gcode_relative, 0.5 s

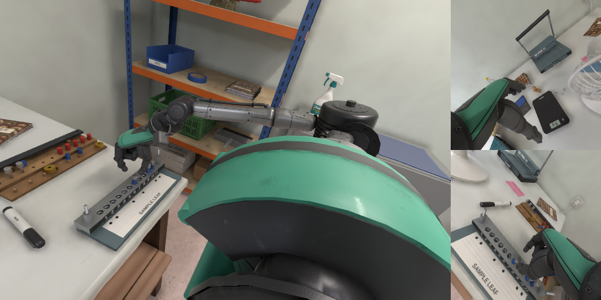R 418 -440 832, 2 0 -100, 96 29 2, 15, tips 15 26 125, 15 68 126, 7 43 70, -10 40 62, -22 39 57. L 516 242 1132, 0 0 -100, -100 0 0, 96, tips 15 12 123, 21 -106 124, 4 -106 125, -13 -107 122, -28 -104 102. Base. Head -72 30. Camera 128 -86 1226, 15 -82 -55, -93 -31 22

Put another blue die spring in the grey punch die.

T1 G91 G1 X44.8 Y-0.5 Z9.0 A-0.4 B-0.1 C-19.4 S14.8
T1 M100 (middle) 0.1 0.0 3.3
T1 M100 (ring) 0.4 -0.3 3.0
T1 M100 (little) 0.7 0.2 1.4
